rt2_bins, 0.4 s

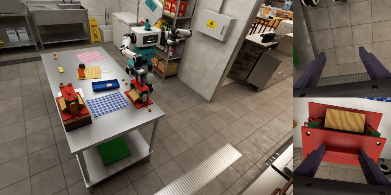R 604 -400 178, 0 16 -99, -100 0 0, 80. L 373 125 266, 0 0 -100, -1 100 0, 80. Base. Camera 1611 -1066 1005, -62 47 -63, 54 84 10

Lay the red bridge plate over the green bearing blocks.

0 128 128 122 129 129 128 117 128 128 128 128 128 128 95 128 128 128
